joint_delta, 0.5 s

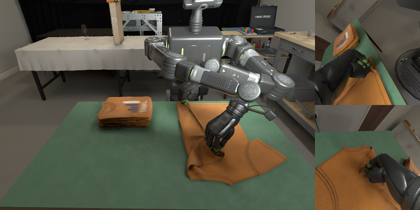R joints 100 -14 -100 44 -115 102 -62, 614 32 27, 0 0 -100, 47 -88 0, 0, tips 16 51 119, 23 60 127, 4 56 125, -13 52 122, -28 54 109. L joints 78 24 -77 134 68 -71 17, 268 -50 27, 0 0 -100, 0 100 0, 0, tips 18 -46 122, 22 -59 126, 4 -52 123, -12 -53 121, -28 -55 109. Torso joints 181. Base. Camera 1120 -164 510, -86 -3 -51, -3 100 -2

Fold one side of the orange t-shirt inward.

R501491501496502504503518t499477505i498504498m500508500r500512500l500513500 L499516504508507502492518t497518503i499495499m500488502r500488500l500488500 B500500500
